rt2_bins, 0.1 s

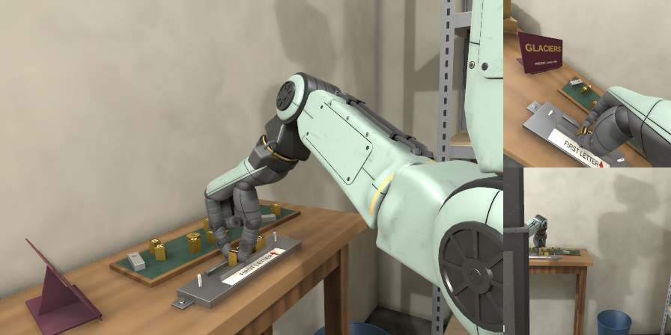R 413 -278 38, 4 0 -100, 96 -28 3, 4, tips 20 40 149, 21 71 150, 8 54 76, -14 52 68. Base. Camera 153 254 285, 38 -91 -19, -93 -37 -6

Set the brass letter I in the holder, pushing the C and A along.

0 128 126 128 128 128 128 255 127 124 129 127 132 129 128 128 128 128 128 128 128 128 128
